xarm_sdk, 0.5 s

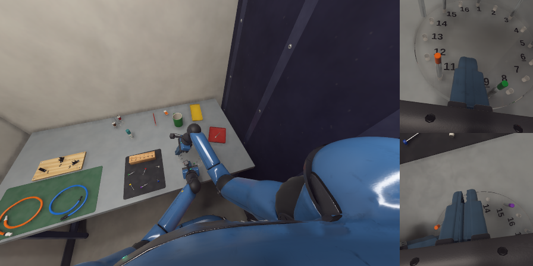R 551 -12 115, 4 50 -86, 100 -8 0, 4. L 491 -67 38, 83 -7 -56, -8 -100 0, 0. Base. Head -17 52. Camera 101 -22 856, 59 -18 -78, -29 -96 0
right.set_servo_cartesian([550.6, -12.4, 115.0, 179.8, -30.3, 85.4])
right.set_gripper_position(40)
left.set_servo_cartesian([491.1, -67.2, 38.3, 179.6, -55.9, -4.2])
left.set_gripper_position(0)
base.move(0.0, 0.0, 0.0)
head.move(-17.1, 51.7)

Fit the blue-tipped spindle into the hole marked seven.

right.set_servo_cartesian([516.5, -109.0, 126.9, 180.2, -30.3, 85.4])
right.set_gripper_position(0)
left.set_servo_cartesian([490.5, -65.6, 31.5, 179.9, -54.9, -4.5])
base.move(-0.2, 0.1, 0.0)
